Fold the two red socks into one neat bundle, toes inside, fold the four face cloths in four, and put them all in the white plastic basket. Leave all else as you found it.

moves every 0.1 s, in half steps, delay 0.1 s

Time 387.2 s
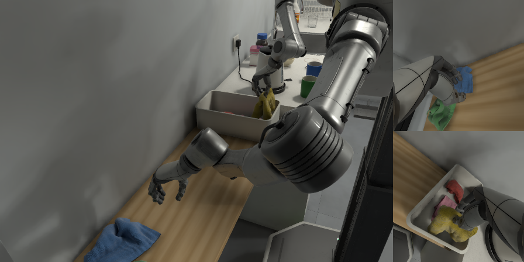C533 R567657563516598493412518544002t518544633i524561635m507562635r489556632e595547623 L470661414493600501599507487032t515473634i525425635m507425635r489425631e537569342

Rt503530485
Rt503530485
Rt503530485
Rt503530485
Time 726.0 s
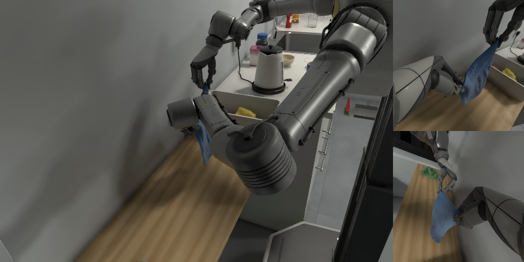C533 R502619512506600492416501446000t518548633i518563636m506557634r489555631e569574604 L488639474542581541571500430000t517457635i525445636m507445636r489449632e524584357

R499510511502524501500t503528485 L492486502489496512500t505463482
R498510508501524503500t503528485 L490486501489496512500t505463482
R498512508501524503500t503528485 L490488501487496511500t505463482
R497512510502524501500t503528485 L492488502487498511500t505463482
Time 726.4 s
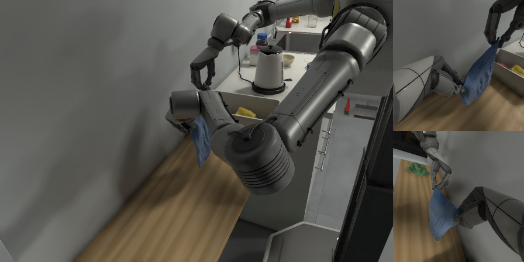C533 R500621514504600491407500462000t518548633i518563636m506557634r489555631e570579603 L485637474533587536573500432000t517457635i525445636m507445636r489449632e523585358

R495512509502522501500t503528485 L492488502487498511500t505463482
R495510509500522500500t503528485 L492486502486498513500t505463482
R496510507500522500500t503528485e494510490 L492486502487496511500t505463482
R496510507502520501500t503528485e494510490 L492488502489496512500t505463482
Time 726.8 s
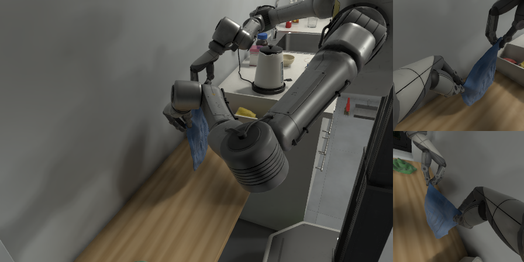C533 R499624516502600491402500478000t518548633i518563636m506557634r489555631e570583601 L482635474525593527574500433000t517457635i525445636m507445636r489449632e521585360

R496510507502518501500t503528485 L492488502489498512500t505463482
R498510508500516500500t503528485 L494488503488498509500t505463482
R498510508500516500500t503528485 L493488505488498509500t505463482
R497508505502514501500t503528485 L494490506491498509500t505463482
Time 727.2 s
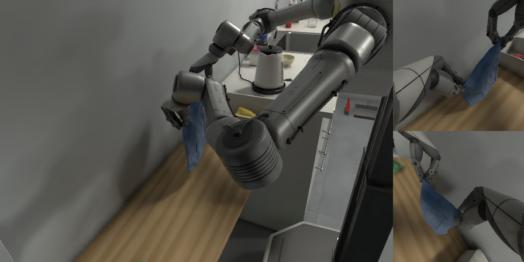C533 R498626517501600492401500489000t518548633i518563636m506557634r489555631e569585600 L480633474518596521576500434000t517457635i525445636m507445636r489449632e519585362

R495506504502512501500t503528485 L495490504491498509500t505463482
R497506505500510500500t503528485 L496492503492498507500t505463482
R497506505500510500500t503528485 L498494504492498507500t505463482
R498504504500510500500t503528485 L498494504492498507500t505463482
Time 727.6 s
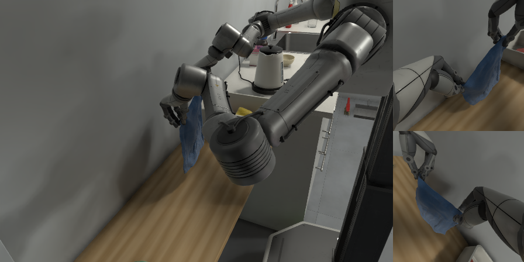C533 R496628518501600492400501498000t518548633i518563636m506557634r489555631e569587598 L478632475512598515577500436000t517457635i525444636m507445636r489449632e517585365

R498504504500508500500t503528485 L497492505492500507500t505463482
R498504504500508500500t503528485 L500492504493500505500t505463482
R498504504502506501500t503528485 L500494504494500506500t505463482
R501504503502506501500t503528485 L501496503495500504500t505463482
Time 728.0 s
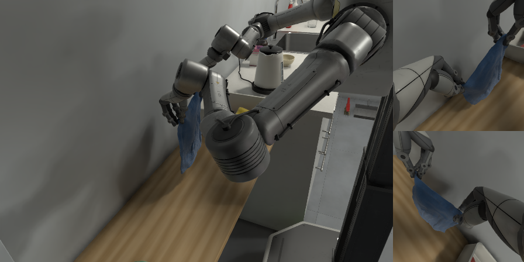C533 R495629519500600492400501505000t518548633i518563636m506557634r489555631e568589597 L477631475508599509577500436000t517457635i525444636m507445636r489449632e515585368

R501502503t503528485 L501496503496498503500t505464482
R501500503t503528485 Lt505464482
Rt503528485 L501496503499500502500t505464482
R504498502499502502500t503528485 Lt505463482
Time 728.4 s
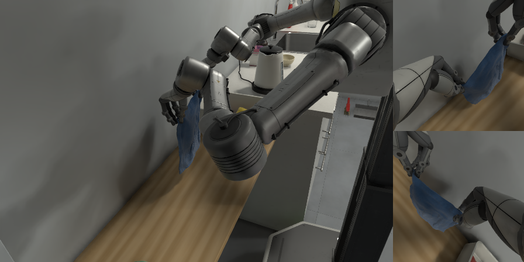C533 R494630519500600493400500507000t518549633i518563636m506557634r489555631e568589596 L476630475506600507578500437000t517457635i525444636m507445636r489449632e514585369

Rt503528485 Lt505463482
Rt503528485 L504498500t505464482
R502498501t503528485 Lt505464482
Rt503528485 Lt505464482
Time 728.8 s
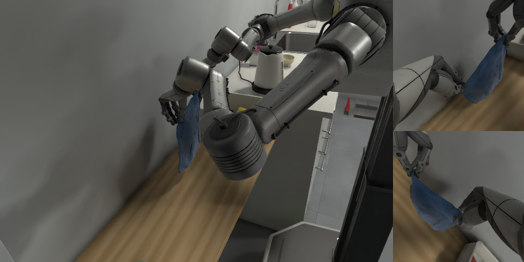C533 R494630519499600492400500508000t518549633i518563636m506557634r489555631e568590596 L476630475505600507577500437000t517457635i525444636m507445636r489449632e514585369

Rt503528485 Lt505463482
Rt503528485 Lt505463482
R502498501t503528485 Lt505464482
Rt503528485 Lt505464482
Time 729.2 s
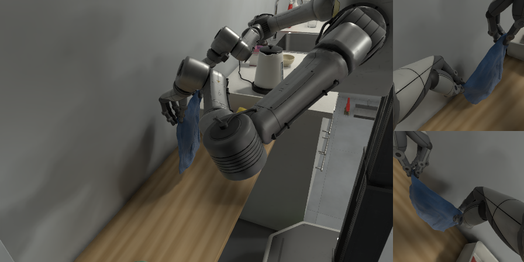C533 R494630519499600492400500508000t518549633i518563636m506557634r489555631e568590596 L476630475505600507577500437000t517457635i525444636m507445636r489449632e514585369

Rt503528485 Lt505464482
Rt503528485 Lt505463482
Rt503528485 Lt505463482
Rt503528485 Lt505464482
R504502502t503528485 L502502501t505464482
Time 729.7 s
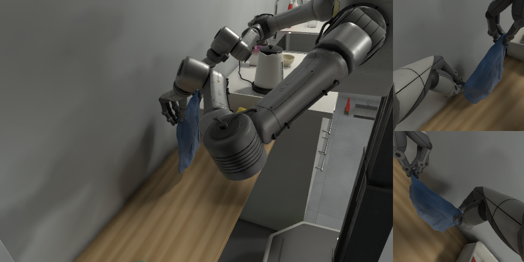C533 R494630519499600492400500508000t518549633i518563636m506557634r489555631e568590596 L476630475505600507577500437000t517457635i525444636m507445636r489449632e514585369

R502508505498500499500t503528485 L499506502t505464482
R501514507t503528485 L496512500t505463482
R500520509t503528485 L494518499t505463482
R500524509t503528485 L495524497t505464482
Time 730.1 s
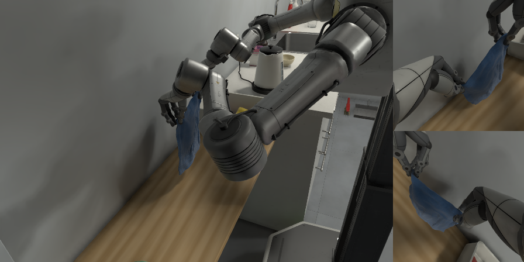C533 R494632520500600491400501508000t518549633i518563636m506557634r489555631e569591596 L475632475505600507577500437000t517457635i525444636m507445636r489449632e515587369

R500528509t503528485 L496526498t505464482e500508504
R503528506t503528485 L498526499t505464482
R504528505t503528485e506508501 L501526498t505463482
R506526501t503528485e507510499 L507526499t505463482
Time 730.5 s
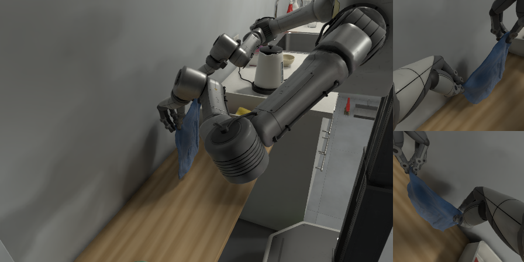C533 R493638521500600491400501508000t518549633i518563636m506557634r489555631e571594597 L474638475505600507577500437000t517457635i525444636m507445636r489449632e516589369

R510526499t503528485e508516498 L511528497t505464482
R516528495t503528485e511520497 L516528495t505464482
R519526494t503528485 L519526494t505464482
R520526493t503528485 L521526495t505463482
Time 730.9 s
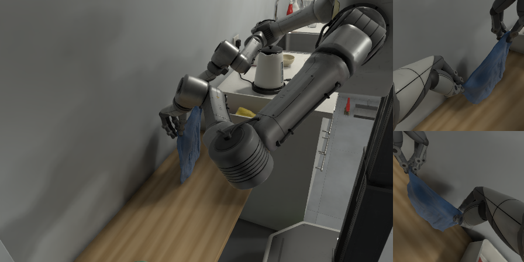C533 R495644520500600491400500508000t518549633i518563636m506557634r489555631e573597596 L476644474505600507577500437000t517457635i525444636m507445636r489449632e518593368

R522526494t503528485 L521526495t505463482
R522524494t503528485 L522524494t505464482
R521522495t503528485 L520522493t505464482
R522522494t503528485 L522522494t505464482
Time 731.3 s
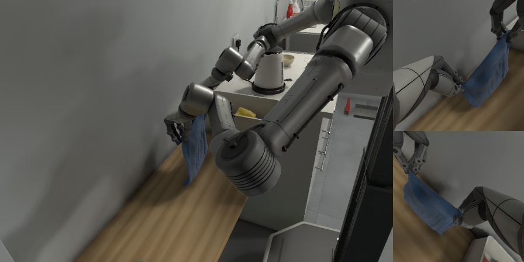C533 R499650519500600491400500508000t518549633i518563636m506557634r489555631e576602595 L479650472505600507577500437000t517457635i525444636m507445636r489449632e522596367

R522522494t503528485 L522520494t505463482
R523522492t503528485 L523520492t505463482
R524520493t503528485 L525520491t505464482
R525520491t503528485 L525520491t505464482
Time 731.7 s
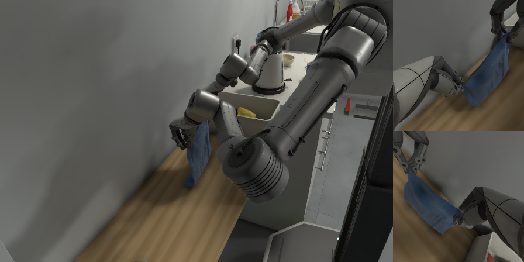C533 R503655517500600491400500508000t518549633i518563636m506557634r489555631e579606594 L483655470505600507577500437000t517457635i525444636m507445636r489449632e525599365

R525520491t503528485 L524520493t505464482
R524520493t503528485 L524520493t505463482
R524520493t503528485 L526520494t505463482
R524520493t503528485e510510499 L526520494t505464482
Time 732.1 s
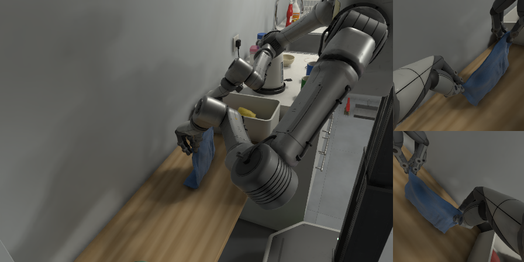C533 R508659515500600492400500508000t518549633i518563636m506557634r489555631e582610593 L488659469505600507577500437000t517457635i525444636m507445636r489449632e529602363

R525520491t503528485 L524520493t505464482
R524520493t503528485 L524520490t505464482
R524520493t503528485 L525520491t505463482
R523520492t503528485 L524520493t505463482
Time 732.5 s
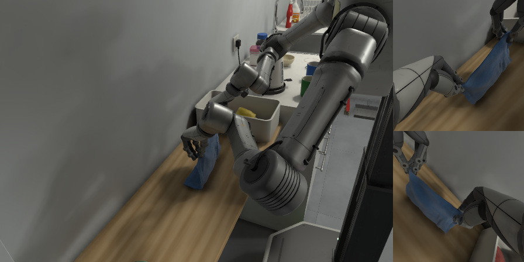C533 R512664513500600492400500508000t518549633i518563636m506557634r489555631e584613592 L493664467505600507577500437000t517457635i525444636m507445636r489449632e534605361

R525520491t503528485 L524520493t505464482
R524522493t503528485 L523520492t505464482
R524520493t503528485 L523518492t505464482
R523518492t503528485 L523518492t505463482
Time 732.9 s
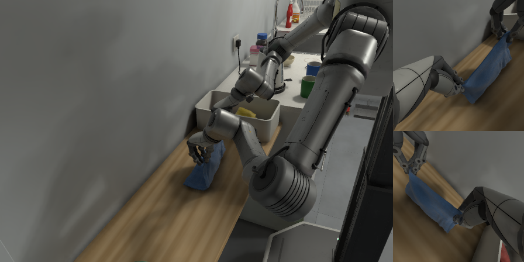C533 R517669512500600491400500508000t518549633i518563636m506557634r489555631e588616591 L497668465505600507577500437000t517457635i525444636m507445636r489449632e538607360

R522516494t503528485 L522516494t505463482
R518514496t503528485 L519514494t505464482
R514510496t503528485 L515510497t505464482
R508506498t503528485 Lt505464482
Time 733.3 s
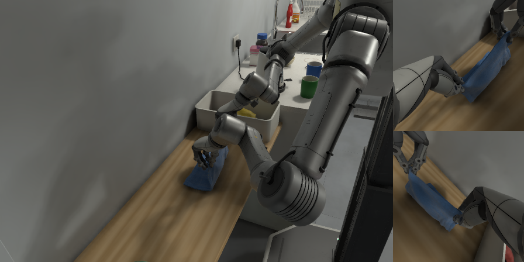C533 R521672510500600492400500508000t518549633i518563636m506557634r489555631e590619590 L501672463505600507577500437000t517457635i525444636m507445636r489449632e541609359

Rt503528485e495496504 L504500500t505463482e492496502
Rt503528485 Lt505463482
Rt503528485 Lt505464482
Rt503528485 Lt505464482
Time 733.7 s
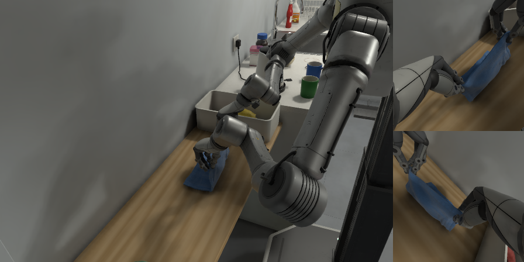C533 R521673510500600491400500508000t518549633i518563636m506557634r489555631e589619590 L502672463505600507577500437000t517457635i525444636m507445636r489449632e541609359

Rt503528485 Lt505464482
Rt503528485 Lt505463482
R501500503t503528485 L501502503t505463482
R498504504t503528485 L498504504t505464482
R494510506t503528485 L495508504t505464482
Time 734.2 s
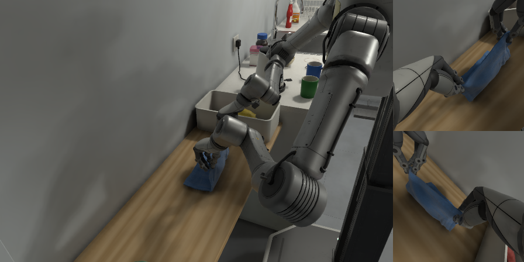C533 R521673510500600491400500508000t518549633i518563636m506557634r489555631e589619590 L501673463505600507577500437000t517457635i525444636m507445636r489449632e541609359

R492514507t503528485 L490512506t505464482
R491518509t503528485 L487516507t505463482
R488518509t503528485 L486516508t505463482
R487518511t503528485 L486518508t505464482
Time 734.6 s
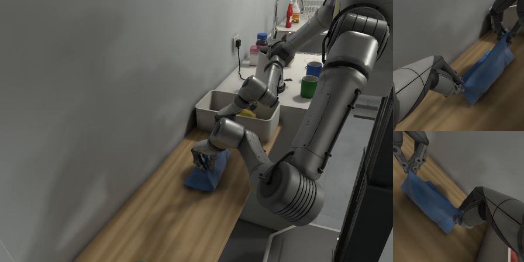C533 R518676511500600492400501508000t518549633i518563636m506557634r489555631e590619590 L499676464505600507577500437000t517457635i525444636m507445636r489449632e540611361

R485518510499500502500t503528485 L485518510t505464482
R485518510t503528485 L485516510t505464482
R485518510t503528485 L485516510t505463482
R485518510t503528485 L484516509t505463482
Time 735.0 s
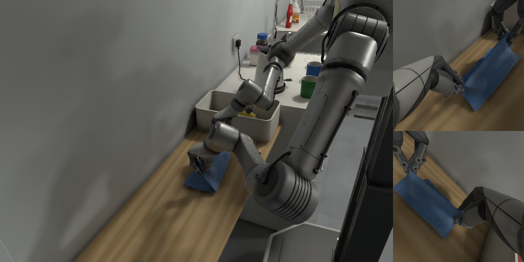C533 R515681513500600491400500508000t518549633i518563636m506557634r489555631e590620589 L495680466506600507577500437000t517457635i525444636m507445636r489449632e539613364

R485516510t503528485 L482516508t505464482
R485514510t503528485 L482514508t505464482
R485514510t503528485e489494499 L483514511t505464482
R484514509t503528485 L483514511t505463482
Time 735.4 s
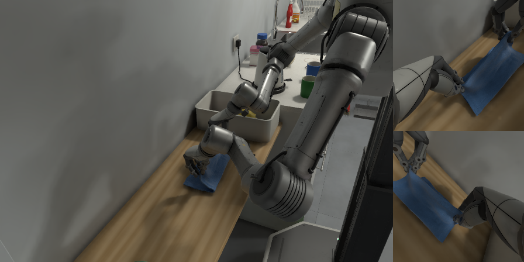C533 R511684515500600491400500508000t518549633i518563636m506557634r489555631e589619589 L491684468506600507577500437000t517457635i525444636m507445636r489449632e537615368

R483516511t503528485 L483514511t505463482
R485516510t503528485 L482516508t505464482
R488516509t503528485 L484516509t505464482
R488516509t503528485 L485516510t505464482
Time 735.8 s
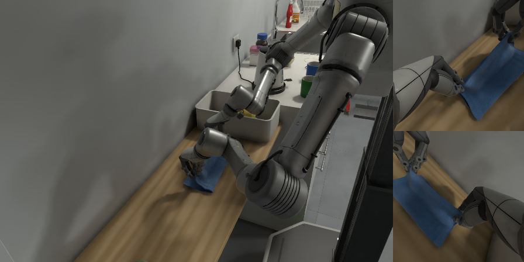C533 R507688517500600491400500508000t518549633i518563636m506557634r489555631e588619588 L487687470506600507577500437000t517457635i525444636m507445636r489449632e535616371

R488518509t503528485 L486518508t505463482
R489518508t503528485 L487520507t505463482
R490518506t503528485 L487520507t505464482
R490518506t503528485 L489520508t505464482
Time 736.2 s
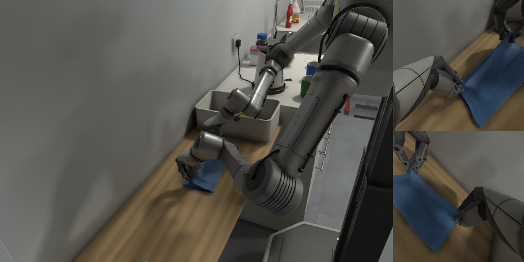C533 R505692519500600491400500508000t518549633i518563636m506557634r489555631e587620586 L483692472506600507577500437000t517457635i525444636m507445636r489449632e535618374

R492516507t503528485 L490518506t505464482
R494512506t503528485 L494514503t505463482
R497510505t503528485 L496510503t505463482
R499506502t503528485 L500506504t505464482
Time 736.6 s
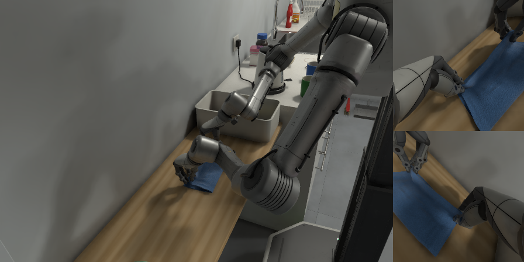C533 R502696520500600491400500508000t518549633i518563636m506557634r489555631e587621585 L481696473506600507577500437000t517457635i525444636m507445636r489449632e534620377

Rt503528485 Lt505464482
Rt503528485 Lt505464482
Rt503528485 Lt505463482
Rt503528485 Lt505463482
Rt503528485 Lt505464482
Rt503528485 L501498498t505464482
Rt503528485 Lt505464482
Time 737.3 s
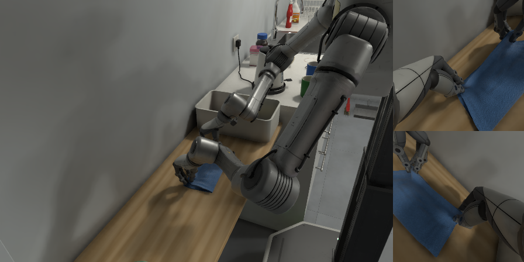C533 R502696520499600491400500508000t518549633i518563636m506557634r489555631e587622585 L481696473505600507577500437000t517457635i525444636m507445636r489449632e534620377

Rt503528485 Lt505463482
Rt503528485 Lt505463482
Rt503528485 Lt505464482
Rt503528485 Lt505464482
Rt503527486 Lt504465483m499512494r500499500
Rt501514493i505486495m500500499r500505500 Lt502478490i497510495m499504496r500493500
Rt498494500i505499499m501509501r500512500 Lt499500497i500493500m500491499r500482502
Rt497483501i505506499m501512501r500517501 Lt498512499i500486499m500485500r500482500
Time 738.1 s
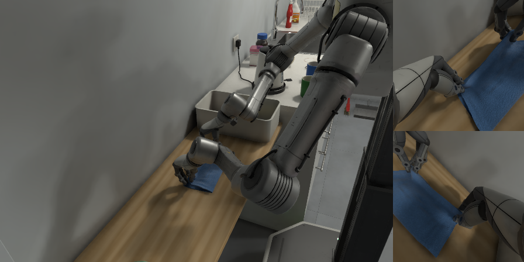C533 R502696520499600491400500508000t518548633i521564637m506557634r489557631e587622585 L481696473505600507577500437000t517456635i525443636m507443636r489445632e534620377

Rt497481502i502507499m501513502r500512500 Lt498515500i499487499m500486500
Rt497484501i502508499m500508501 Lt498514501i499489499m500491500
Rt499494500i501503500m500503500 Lt499505500i500496500m500497499
Rt500499500 Lr500499500
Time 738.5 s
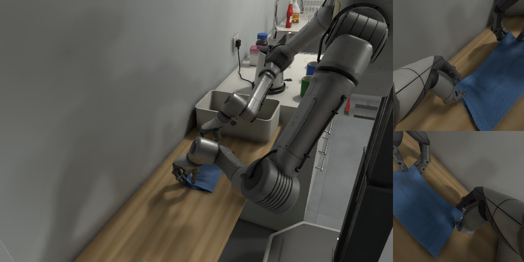C533 R502696520499600491400500508026t515529634i525571635m507571635r489571631e587622585 L481696473505600507577500437025t515470634i524429635m507429635r489430632e534620377

Rt500502500 Lt500499500m500501500
Li500501500
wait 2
R502498501
R498496504 L499496502
R493496505 L494496503
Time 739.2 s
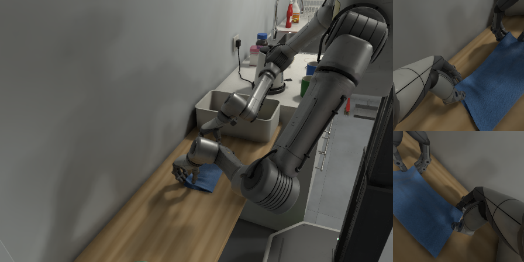C533 R502696520499600491400500508024t515530634i525571635m507571635r489571631e587622585 L481696473505600507577500437024t515470634i525429635m507429635r489429632e534620377

R490496506 L488496505
R484496507500498500500 L484494509
R481494510e479484500 L481494510
R478492511 L478492511
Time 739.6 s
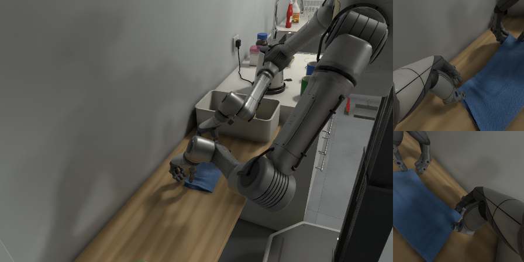C533 R498696522500600491400500507024t515530634i525571635m507571635r489571631e585620585 L477696475505600507577500437024t515470634i525429635m507429635r489429632e532619379

R475486512 L475486512
R476478510 L475476512e468480512
R479468509 L479466509e468476508
R482456508 L483456506
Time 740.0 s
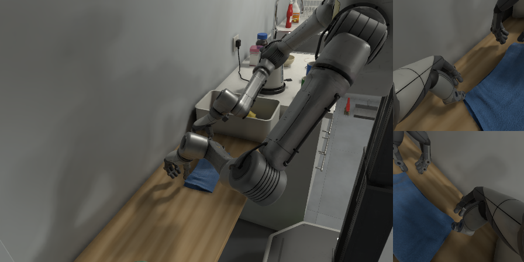C533 R494693524500600491400500507024t515530634i525571635m507571635r489571631e582617585 L472693477505600507577500437024t515470634i525429635m507429635r489429632e528617381

R487446507 L487448507
R493448505 L493448505
R498468504 L498466504
hold
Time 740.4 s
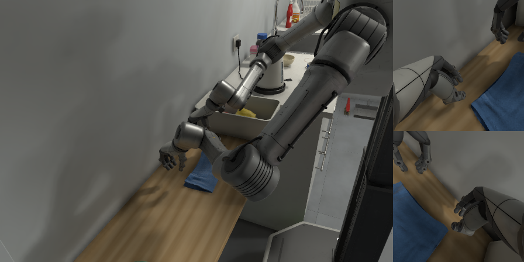C533 R491683525499600491400500507024t515531634i525571635m507571635r489571631e579612588 L469683478505600507577500437024t515470634i525429635m507429635r489429632e523611380

hold
R503496499500496500500 L499494490i500499500m500499500
R506494497500492500500t500498500i500503500m500502500r500503500 L497486480498498499500
R508492493502486501500t499496500i500504500m500504500r500504500e488480509 L496478466498496499500
